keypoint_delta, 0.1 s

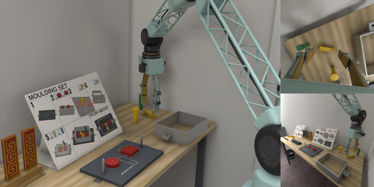R 63 630 1757, 0 100 0, 48 0 -88, 104. Base. Camera 702, 1 31 95, 100 -2 0

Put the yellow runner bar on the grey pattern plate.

R502521502498500501496500500 B500500500
